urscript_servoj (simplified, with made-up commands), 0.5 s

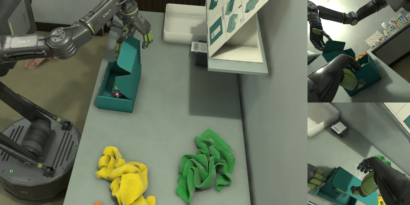R joints 99 -1 -74 53 70 -95 51, 576 42 1079, -26 -1 -96, 96 1 -26, 57, tips 15 11 124, 21 82 125, 4 83 125, -12 83 122, -28 85 110. L joints 83 46 -121 72 13 63 55, 480 144 870, 0 -67 -74, 1 74 -67, 35, tips 15 -24 125, 21 -74 126, 4 -76 125, -12 -70 121, -27 -72 109. Torso joints 393. Base. Camera 773 -1163 2028, -6 67 -74, 99 14 4
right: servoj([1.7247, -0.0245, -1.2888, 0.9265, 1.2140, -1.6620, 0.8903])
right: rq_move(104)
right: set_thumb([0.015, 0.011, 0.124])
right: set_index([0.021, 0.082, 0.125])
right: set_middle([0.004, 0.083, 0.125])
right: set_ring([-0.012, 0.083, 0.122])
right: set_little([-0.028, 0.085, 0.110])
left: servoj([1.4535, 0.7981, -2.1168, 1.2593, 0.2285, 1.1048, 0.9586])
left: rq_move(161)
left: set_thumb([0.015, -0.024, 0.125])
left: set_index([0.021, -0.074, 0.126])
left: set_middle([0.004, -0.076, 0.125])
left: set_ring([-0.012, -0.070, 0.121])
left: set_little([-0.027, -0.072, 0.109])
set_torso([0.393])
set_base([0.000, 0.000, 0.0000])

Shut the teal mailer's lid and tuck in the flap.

right: servoj([1.7336, -0.0820, -1.4664, 0.7736, 1.4329, -1.5999, 0.8421])
right: rq_move(103)
right: set_thumb([0.015, 0.010, 0.124])
right: set_ring([-0.012, 0.084, 0.122])
right: set_little([-0.027, 0.085, 0.110])
left: servoj([1.4441, 0.7827, -2.1304, 1.2517, 0.2159, 1.0798, 0.9628])
left: rq_move(203)
left: set_index([0.021, -0.063, 0.124])
left: set_middle([0.004, -0.060, 0.124])
left: set_ring([-0.013, -0.069, 0.121])
set_torso([0.392])
set_base([0.000, 0.000, -0.0008])
